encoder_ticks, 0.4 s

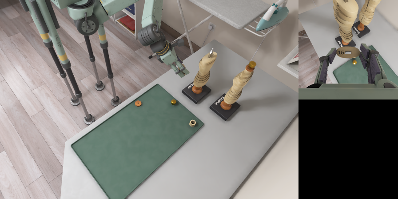R joints -74 111 82 121 107 94 -105, 712 194 237, 38 52 -77, 83 -55 4, 67. Torso joints 608. Base. Camera 1085 -377 937, -40 40 -83, 67 74 4
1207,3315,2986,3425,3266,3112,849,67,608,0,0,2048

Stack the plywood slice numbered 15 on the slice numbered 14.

1079,3246,2808,3360,3183,2984,1339,58,607,0,0,2048
